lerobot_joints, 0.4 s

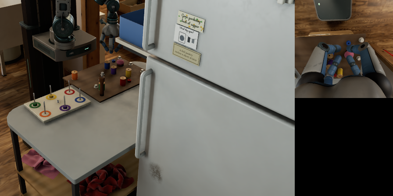R joints 28 -80 -5 132 0 53 9, 368 129 100, 0 -1 -100, 72 69 -1, 30, tips 0 -24 158, 24 0 158, 0 25 157, -24 0 158. Torso joints 531. Camera 1808 -1103 988, -57 62 -54, 70 71 7
{"j1.pos": 27.7, "j2.pos": -80.0, "j3.pos": -4.8, "j4.pos": 132.1, "j5.pos": 0.2, "j6.pos": 53.2, "j7.pos": 8.5, "grip.pos": 19, "thumb_x.pos": 0.0, "thumb_y.pos": -24.2, "thumb_z.pos": 157.8, "index_x.pos": 24.1, "index_y.pos": 0.0, "index_z.pos": 157.7, "middle_x.pos": 0.0, "middle_y.pos": 24.8, "middle_z.pos": 157.5, "ring_x.pos": -23.9, "ring_y.pos": 0.0, "ring_z.pos": 157.6, "t1.pos": 530.6}

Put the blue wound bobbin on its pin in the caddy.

{"j1.pos": 24.8, "j2.pos": -80.3, "j3.pos": -1.0, "j4.pos": 132.9, "j5.pos": 0.0, "j6.pos": 48.1, "j7.pos": 12.3, "grip.pos": 19, "thumb_x.pos": 0.0, "thumb_y.pos": -24.8, "thumb_z.pos": 157.8, "index_x.pos": 24.1, "index_y.pos": 0.0, "index_z.pos": 157.8, "middle_x.pos": 0.0, "middle_y.pos": 24.9, "middle_z.pos": 157.5, "ring_x.pos": -24.6, "ring_y.pos": 0.0, "ring_z.pos": 157.5, "t1.pos": 530.6}
